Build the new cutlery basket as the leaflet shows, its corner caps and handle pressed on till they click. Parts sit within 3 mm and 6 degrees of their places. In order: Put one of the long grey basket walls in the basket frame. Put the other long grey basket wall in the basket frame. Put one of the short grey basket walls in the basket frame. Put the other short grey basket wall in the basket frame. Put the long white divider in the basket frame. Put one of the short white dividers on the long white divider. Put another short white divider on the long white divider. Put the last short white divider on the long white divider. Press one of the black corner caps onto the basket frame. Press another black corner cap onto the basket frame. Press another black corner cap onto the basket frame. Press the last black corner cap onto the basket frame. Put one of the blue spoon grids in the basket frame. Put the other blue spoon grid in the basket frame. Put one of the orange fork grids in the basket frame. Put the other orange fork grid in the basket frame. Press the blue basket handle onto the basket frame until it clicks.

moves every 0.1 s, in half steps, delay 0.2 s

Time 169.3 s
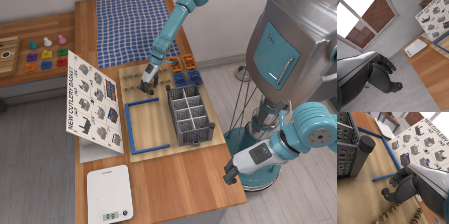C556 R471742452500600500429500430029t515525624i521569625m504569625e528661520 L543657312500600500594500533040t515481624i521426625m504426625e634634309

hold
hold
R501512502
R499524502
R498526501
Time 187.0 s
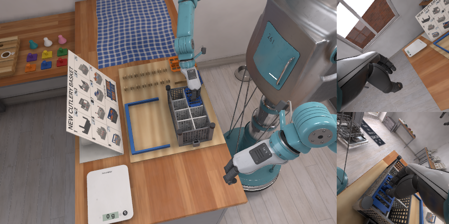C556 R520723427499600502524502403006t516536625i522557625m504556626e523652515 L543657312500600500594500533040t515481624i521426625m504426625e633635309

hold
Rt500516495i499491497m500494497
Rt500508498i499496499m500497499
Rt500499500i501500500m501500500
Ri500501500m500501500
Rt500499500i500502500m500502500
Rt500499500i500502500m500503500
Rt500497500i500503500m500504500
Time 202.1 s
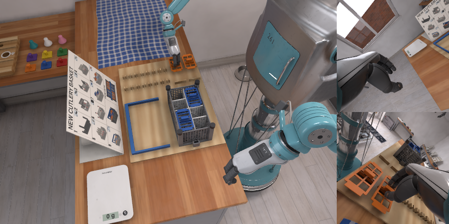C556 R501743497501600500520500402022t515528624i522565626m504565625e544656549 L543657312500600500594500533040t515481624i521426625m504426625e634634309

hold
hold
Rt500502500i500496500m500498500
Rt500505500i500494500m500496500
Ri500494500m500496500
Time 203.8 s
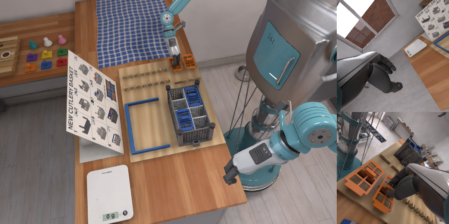C556 R501743497501600500520500402007t515535624i521556626m504557625e544656549 L543657311500600500594500533040t515481624i521426625m504426625e634634309

R499428490
R502410477
R503404453
R503412430
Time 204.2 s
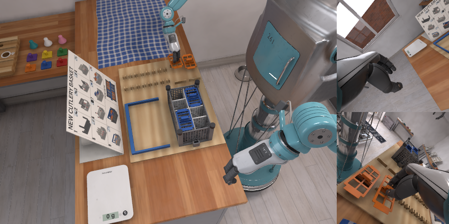C556 R501732496500600500520500402006t515534625i522555626m504557625e545650553 L543657312500600500594500533040t515481624i521426625m504426625e634634309

R504430413e476478482
R505446401498500501500
R506460392
R507470388t503515495
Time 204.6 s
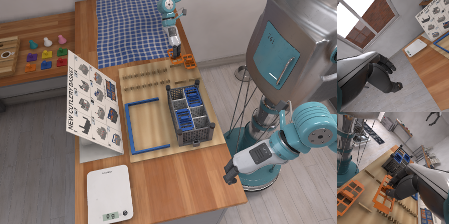C556 R502715481500600500520500402006t515534625i522555626m504557625e541646550 L543657312500600500594500533040t515481624i521426625m504426625e634635309

R505478386
R507486386
R507492386e455500423
R507498386e457498417
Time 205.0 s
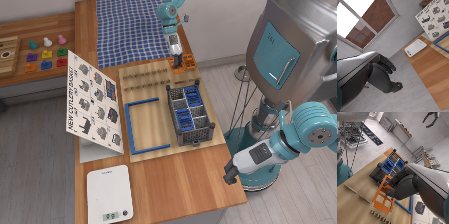C556 R503709457500600499520499402006t515534625i522555626m504557625e531647537 L543657312500600500594500533040t515481624i521426625m504426625e634635309

R506504392
R505510403
R504518426
R504524449
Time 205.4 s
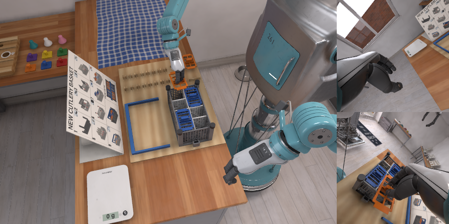C556 R505709434501600500520499402006t515534625i522555626m504557625e524648519 L543657311500600500594500533040t515481624i521426625m504426625e633635309

R502526472
R501522487
R499516496
R499510498
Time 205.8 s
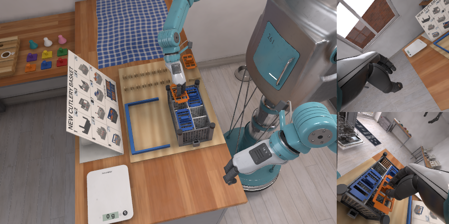C556 R505714424501600499520499402006t515534625i522555626m504557625e523651512 L543657312500600500594500533040t515481624i521426625m504426625e633635309

hold
hold
hold
R501502502t504516495i498488495
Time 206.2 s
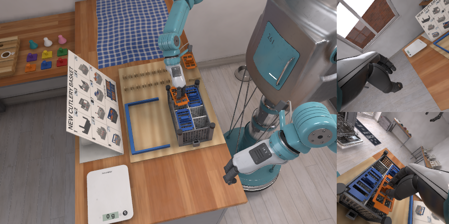C556 R505716423500600499520499402006t515534625i522555626m504557625e523652511 L543657312500600500594500533040t515481624i521426625m504426625e633635309

R500506500502504499500
R500510500502508499500
R500510500502508499500
R500512500502506499500
R498512501499506498500
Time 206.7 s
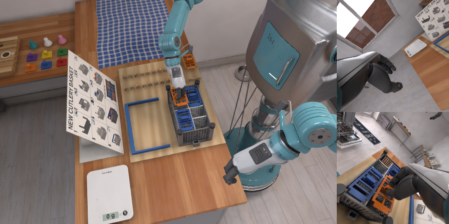C556 R505717423501600500517500401006t516534625i521555626m504557625e523652511 L543657311500600500594500533040t515481624i521426625m504426625e633635309

R498512501500506500500
R500510500
R502510499500500500500
R500512500
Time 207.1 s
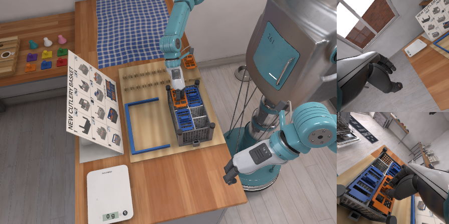C556 R505720424501600500512500401006t516534625i521555626m504557625e523653511 L543657312500600500594500533040t515481624i521426625m504426625e633635309

R498498501m500498500
hold
hold
hold
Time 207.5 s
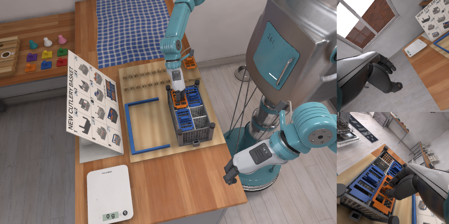C556 R505720423501600500513500401007t516534625i521555626m504557625e523654511 L543657312500600500594500533040t515481624i521426625m504426625e633635309

hold
hold
R500496500
R500492500
R500492500
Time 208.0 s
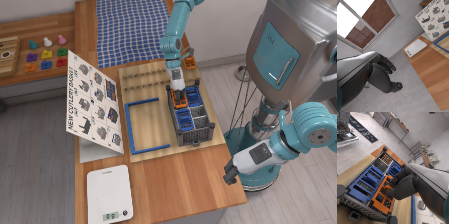C556 R505720423501600500513500401006t516534625i521555626m504557625e523653511 L543657312500600500594500533040t515481624i521426625m504426625e633635309

R500494500
hold
hold
hold
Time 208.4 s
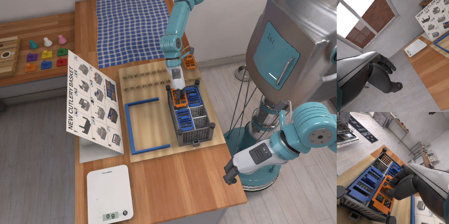C556 R505719423501600500513500401006t516534625i521555626m504557625e523653511 L543657312500600500594500533040t515481624i521426625m504426625e633635309

R500502500500498500500
R498504501498494501500
R498506501496494499500
R500508500498496501500
R500510500
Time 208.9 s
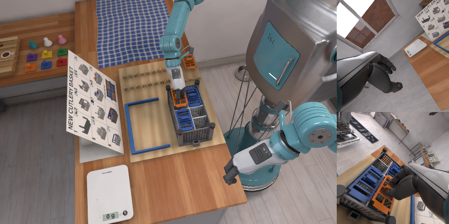C556 R505719423501600499515499401006t516534625i521555626m504557625e523654511 L543657312500600500594500533040t515481624i521426625m504426625e633635309

R500510500500500500500
R500510500t502515495
R500510500
R500510500
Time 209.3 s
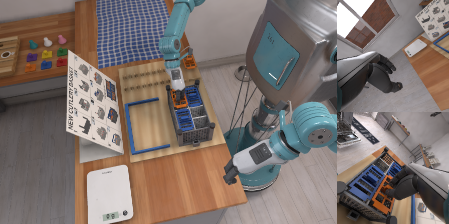C556 R505721424501600499516499401006t516534625i521555626m504557625e523655511 L543657311500600500594500533040t515481624i521426625m504426625e633635309

R500510500
R500508500
hold
hold
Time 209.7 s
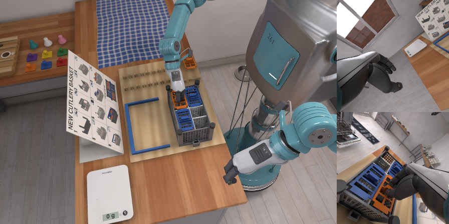C556 R505723424501600499516499401007t515534625i521555626m504557625e524656511 L543657312500600500594500533040t515481624i521426625m504426625e633635309

Rt502511497i499490497
R500502500t501504499i500497499m500499500
Rt500499500i500501500m500501500
Rt500499500
Rt500498500i500502500m500502500
Rt500498500i500502500m500503500
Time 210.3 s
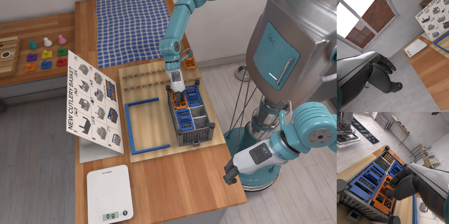C556 R505723423501600499516499401010t515533625i521557626m504558625e524656511 L543657312500600500594500533040t515481624i521426625m504426625e633635309

Rt500494500i500507500m500506500
Rt500492500i500508500m500506500
Rt500492500
hold
R501498502i500502499
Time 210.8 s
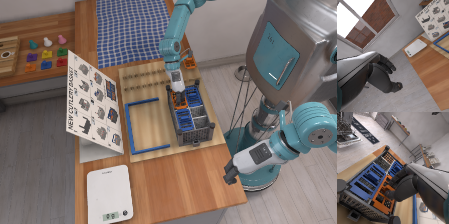C556 R505723423501600499516499401021t515528624i521564626m504564625e524656511 L543657311500600500594500533040t515481624i521426625m504426625e633635309

R501482502t500498500
R502464506t501500500
R506466536t500503500i500499500
R513480573t500504500i500499500e515480575
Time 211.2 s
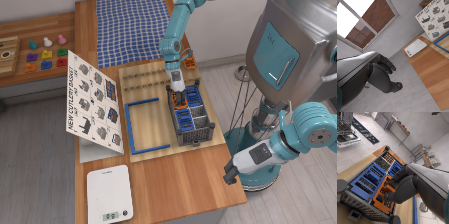C556 R505721424501600499516499401026t515524624i521566625m504565625e523655512 L543657312500600500594500533040t515481624i521426625m504426625e633635309

R519492601500498500500e524480591
R521496610
R522500612
R521502610502498499500
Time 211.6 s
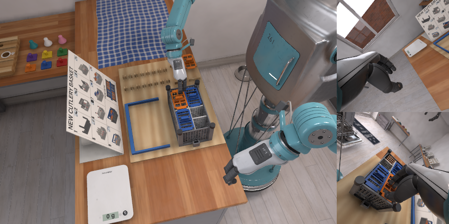C556 R508717440501600499517499401022t515528624i521565625m504565625e528651530 L543657312500600500594500533040t515481624i521426625m504426625e633635309

R521502610502496499500
R522502612
R522506612
R521512610500498500500
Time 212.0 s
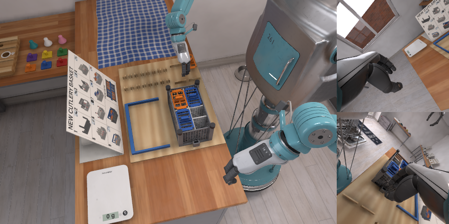C556 R513717464500600499518499402022t515528624i521565625m504565625e540648549 L543657311500600500594500533040t515481624i521426625m504426625e633635309

R519522609500496500500
R520532605
R518546591
R513556573
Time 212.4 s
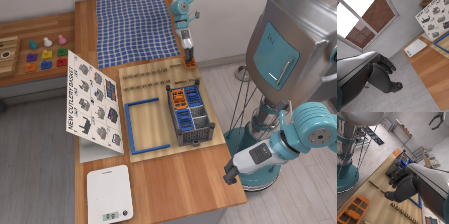C556 R517720487500600499520499402022t515528624i521565625m504565625e553645561 L543657312500600500594500533040t515481624i521426625m504426625e633635309

R509558545502498499500
R505552524
R503538510
R499526504
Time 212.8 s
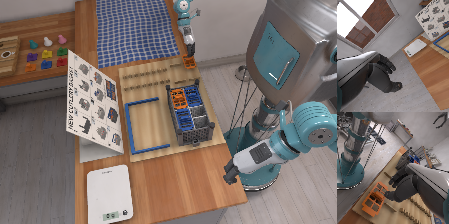C556 R520732500500600499521499402022t515528624i521565625m504565625e556646562 L543657312500600500594500533040t515481624i521426625m504426625e633635309

R500516500
R500510500
hold
R500502500
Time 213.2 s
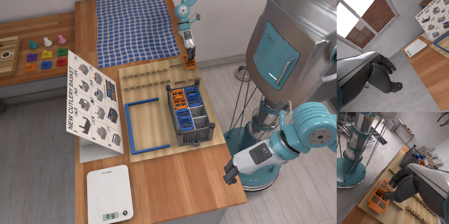C556 R520737501500600499521499402022t515528624i521565625m504565625e555648561 L543657312500600500594500533040t515481624i521426625m504426625e633635309

hold
hold
R500512500e492502494
R501524502e490502493
R499526502
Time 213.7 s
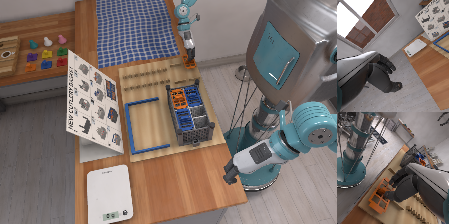C556 R520737501500600500521500402022t515528624i521565625m504565625e555648561 L543657312500600500594500533040t515481624i521426625m504426625e633635309

R500520500
R500514500
R500508500
hold
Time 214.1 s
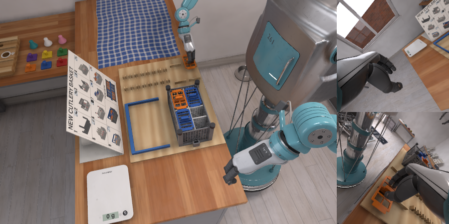C556 R520742502500600500521500402022t515528624i521565625m504565625e553650559 L543657312500600500594500533040t515481624i521426625m504426625e633635309

hold
Rt500502500i500499500m500497500
Rt500504500i500496500m500495500
Rt500504500m500494500
Rt500504500i500496500m500494500
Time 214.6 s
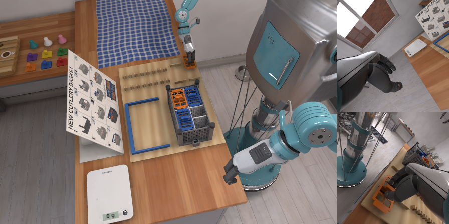C556 R520743502500600500521500402019t515530624i521564625m504563626e553650559 L543657312500600500594500533040t515481624i521426625m504426625e633635309

Rt500504500i500496500m500494500
Rt500504500i500496500m500494500
Rt500499500i500496500m500499499
Rt500499500i500496500
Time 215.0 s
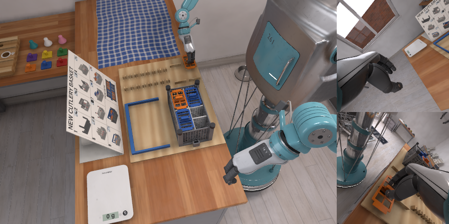C556 R520743502500600500521500402010t515533625i521559625m504557626e553650559 L543657312500600500594500533040t515481624i521426625m504426625e633635309

Ri500496500
Rt500502500i500499500
Rt500508498i500498499m500498499
Rt501513496i500495498m501496499
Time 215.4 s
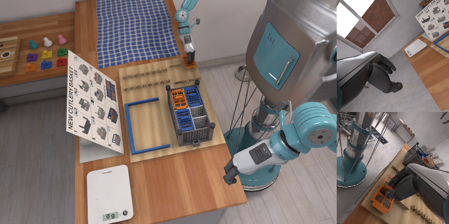C556 R520743502500600500521500402010t515532625i521556626m504557625e553650559 L543657312500600500594500533040t515481624i521426625m504426625e633635309

R500498500t501516495i499491496m501495498
R500482500t501514495m500494498
R499462498
R499436490
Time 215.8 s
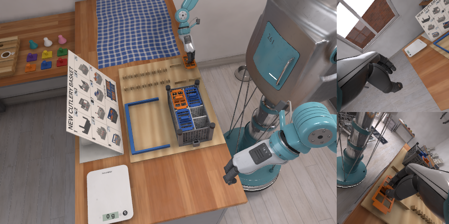C556 R520743502500600500521500402007t515535624i521556625m504557625e553649560 L543657312500600500594500533040t515481624i521426625m504426625e633635309

R502416479
R502410458
R503418439
R504432420
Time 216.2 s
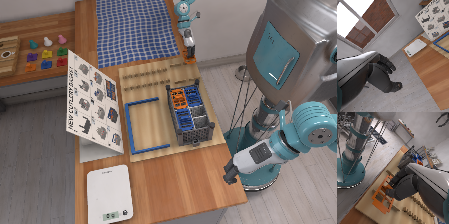C556 R520728498500600500521500402006t515535624i520556625m503556625e557644563 L543657312500600500594500533040t515481624i521426625m504426625e633635309

R504446407
R507458400
R506468398498502501500
R507476396e441506446
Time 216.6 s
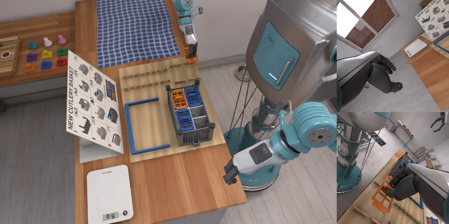C556 R521715481500600500521500402006t515535624i520556625m503556625e550645558 L543657312500600500594500533040t515481624i521426625m504426625e633635309

R507480394e438508437
R506486392e438512428
R506492392e439512420
R506494392e445510416
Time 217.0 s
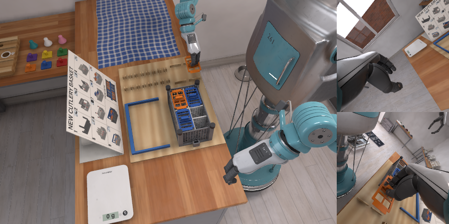C556 R522710459500600499520499402006t515535624i520556625m503556625e537647545 L543657312500600500594500533040t515481624i521426625m504426625e633635309

R507496394
R509498393
R508500391
R506504392
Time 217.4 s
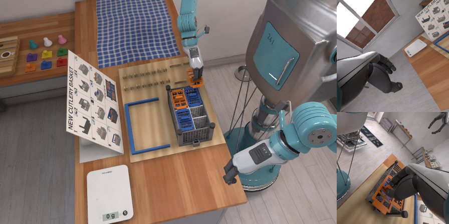C556 R524709436500600500520499402006t515535624i520556625m503556625e526649526 L543657312500600500594500533040t515481624i521426625m504426625e633635309

R505506394
R506510405t500513496m501494497e487508406
R507514417e495508416
R505518436e501510437
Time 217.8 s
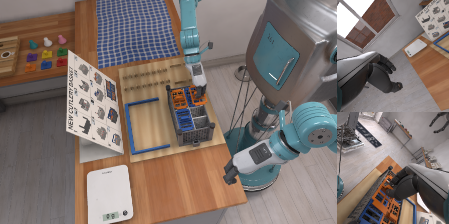C556 R525709413500600499520499402006t515535624i520556625m503556625e522652505 L543657311500600500594500533040t515481624i521426625m504426625e633635309

R502520456
R500520477
R501518489
R501512496
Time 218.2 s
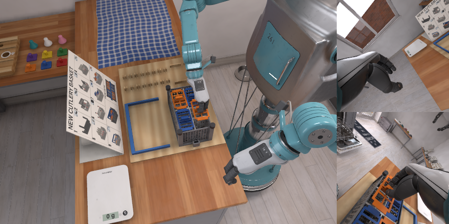C556 R526713401500600499520499402006t515535624i520556625m504556625e522654494 L543657311500600500594500533040t515481624i521426625m504426625e634635309

R499508498
hold
R500502500
hold
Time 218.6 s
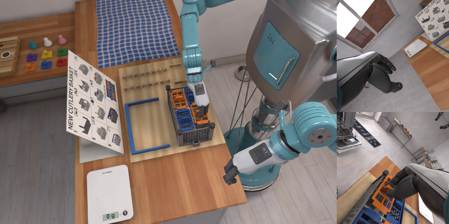C556 R526716400500600499520499402006t515535624i520556625m504556625e523655494 L543657312500600500594500533040t515481624i521426625m504426625e634635309

hold
R501502502
R501506502498498501500
R500510500499496502500
R500512500499496502500
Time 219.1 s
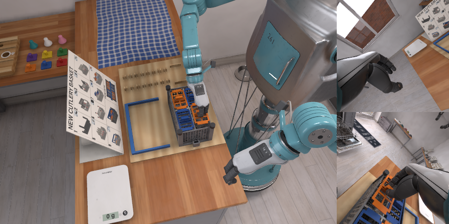C556 R526716400500600498521499402006t515535624i520556625m504556625e523656494 L543657311500600500594500533040t515481624i521426625m504426625e634635309

R500512500499496502500
R500512500499496502500
R500510500499498502500
R500510500
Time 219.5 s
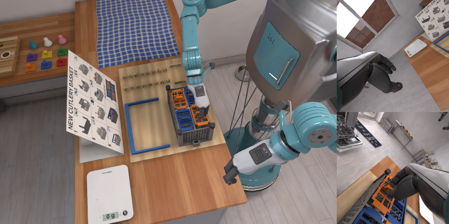C556 R526719400498600498524498403006t515535624i520556625m504556625e523657494 L543657311500600500594500533040t515481624i521426625m504426625e634635309

R500512500
R502512499
R502510499
R500510500
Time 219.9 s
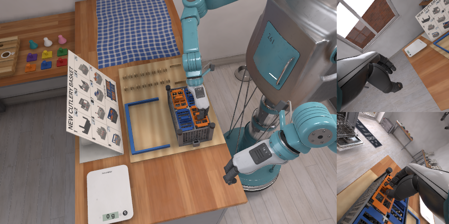C556 R526721400497600497524498403006t515535624i520556625m504556625e524659494 L543657312500600500594500533040t515481624i521426625m504426625e634635309

R498510501
R498512501
R500508500
R500500500
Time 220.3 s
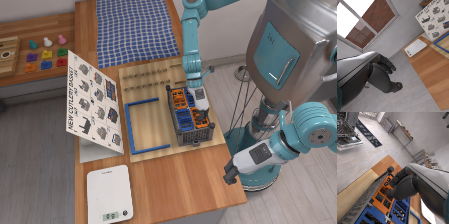C556 R526723400497600497524498403006t515535624i520556625m504556625e524660493 L543657312500600500594500533040t515481624i521426625m504426625e634635309

hold
hold
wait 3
Rt501511497i500493497
Rt500505499i500497499m500498499
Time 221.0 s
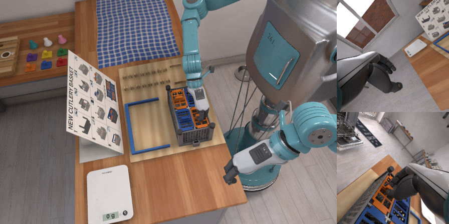C556 R526723400497600497524498403007t515534624i520556625m504556625e524660493 L543657312500600500594500533040t515481624i521426625m504426625e634635309

Rt500499500i500501500m500501500
Ri500501500
Rt500498500i500502500m500502500
Rt500498500i500502500m500502500
Rt500496500i500505500m500505500
Rt500494500i500506500m500507500
Rt500493500
Ri500503500
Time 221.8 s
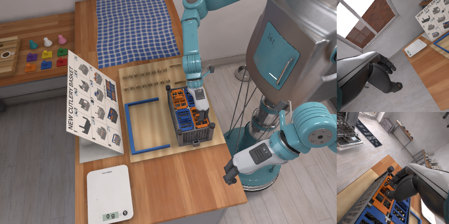C556 R526723400497600497524498403017t515530624i520562625m504562625e524660493 L543657312500600500594500533040t515481624i521426625m504426625e634635309

Rt500496500
R500486500m500501500
R500470500
R500450500t500503500
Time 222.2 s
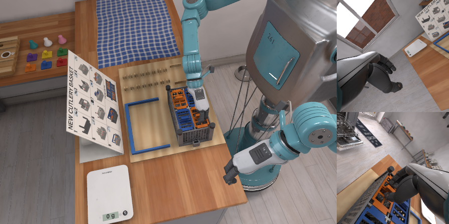C556 R526722400497600497524498403025t515524624i521565625m504565625e524659493 L543657312500600500594500533040t515481624i521426625m504426625e634635309

R500438500t500504500
R500440500
R502452499i501500500
R500466500
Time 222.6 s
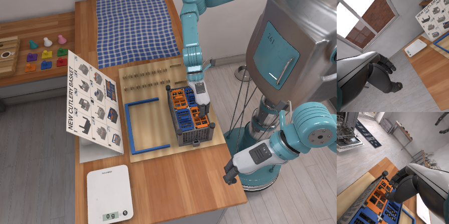C556 R526711400497600497524498403023t515527624i520565625m504566625e522654495 L543657312500600500594500533040t515481624i521426625m504426625e634635309

R500478500
R500486500
R500492500
R500496500
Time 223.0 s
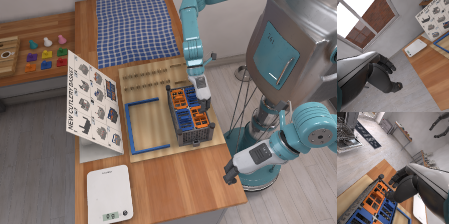C556 R526705400497600497524498403022t515528624i521565625m504566625e521651495 L543657312500600500594500533040t515481624i521426625m504426625e634635309

hold
hold
hold
B505498509
B515496525
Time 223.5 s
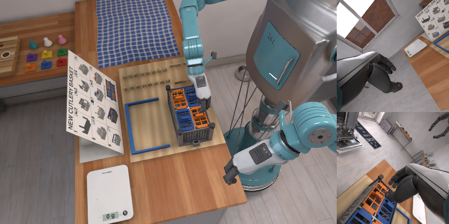C556 R526705400497600497524498403022t515528624i521565625m504566625e521651495 L543657312500600500594500533040t515481624i521426625m504426625e634635309

B525494540
B528493546
R495502497 B524493540
B514496523
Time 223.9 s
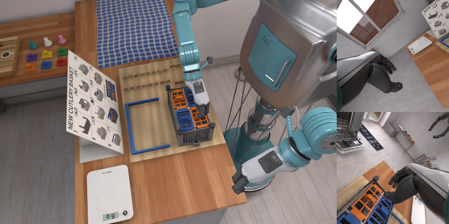C556 R522705389498600497534498406022t515528624i521565625m504566625e507651483 L548657303500600500590500543040t515481624i521426625m504426625e638635310

hold
hold
hold
hold
